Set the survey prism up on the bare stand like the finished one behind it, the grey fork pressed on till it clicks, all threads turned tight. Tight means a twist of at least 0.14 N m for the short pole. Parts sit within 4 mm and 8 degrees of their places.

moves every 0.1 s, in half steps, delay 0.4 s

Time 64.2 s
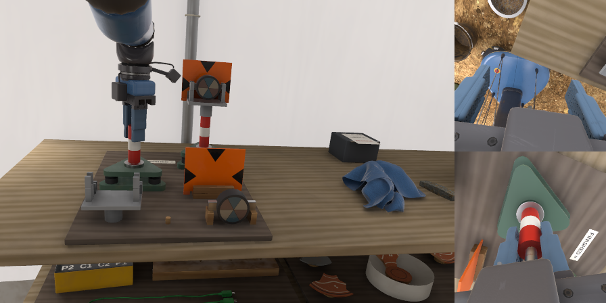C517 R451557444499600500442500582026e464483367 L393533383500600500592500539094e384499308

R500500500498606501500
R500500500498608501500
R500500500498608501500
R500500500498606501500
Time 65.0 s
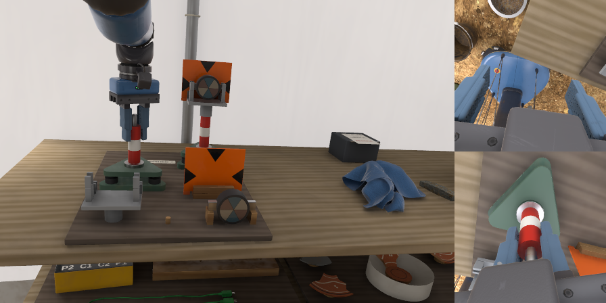C517 R451557444500600501585500552026e464483366 L393533383500600500592500539094e384499308

R500500500499608502500
R500500500499606502500
R500500500499606502500
R500500500499606502500
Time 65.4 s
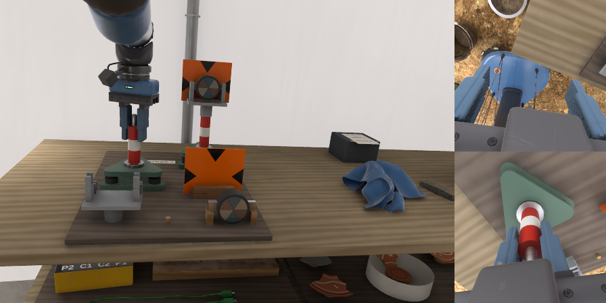C517 R451557444500600501597500474026e464483366 L393533383500600500592500539094e384499308

R500500500499608502500
R500500500499600502500
R500500500501562502500
hold
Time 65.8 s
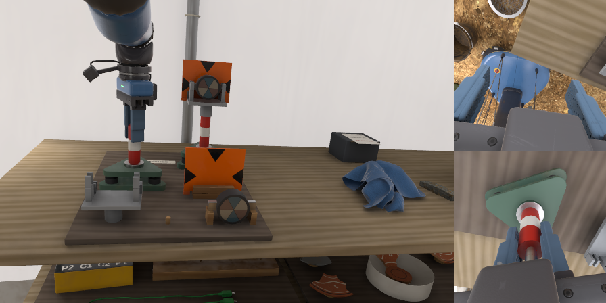C517 R451557444500600500548500412026e464483367 L393533383500600500592500539094e384499308

hold
hold
R500500500500504500514
hold
